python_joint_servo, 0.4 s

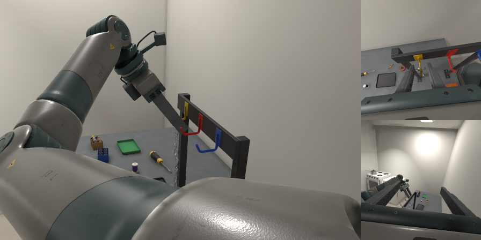R joints 72 -12 -22 137 -142 107 31, 474 124 1634, 57 82 -7, 82 -57 0, 128. L joints 53 59 -20 72 -91 93 -49, 681 546 1268, 39 -47 -79, -77 -63 0, 40. Torso joints 940. Camera 18 326 1551, 89 29 -36, 32 -95 4
right.servo_j([1.261, -0.217, -0.378, 2.386, -2.476, 1.863, 0.537])
right.gripper.move(0.128)
left.servo_j([0.929, 1.032, -0.353, 1.251, -1.591, 1.627, -0.858])
left.gripper.move(0.040)
torso.move(0.940)

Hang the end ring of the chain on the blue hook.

left.servo_j([0.930, 1.031, -0.354, 1.248, -1.591, 1.627, -0.860])
left.gripper.move(0.034)
